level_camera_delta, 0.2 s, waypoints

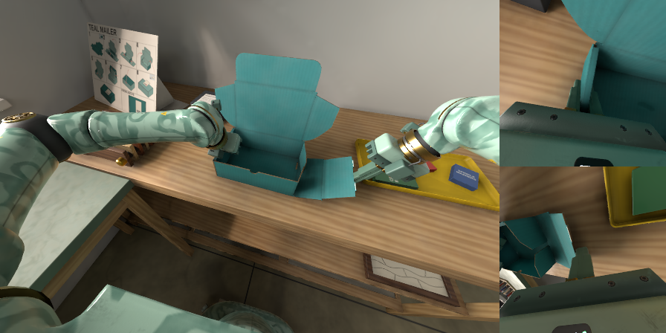R 278 353 256, -40 91 12, 87 42 -28, 0. L -67 384 393, 17 84 52, 95 0 -30, 9. Base. Head 14 50. Camera 409, 0 77 64, 100 0 0

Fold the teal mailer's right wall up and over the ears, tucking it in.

R482471506502500504500 L501503500500500500497 B500500500
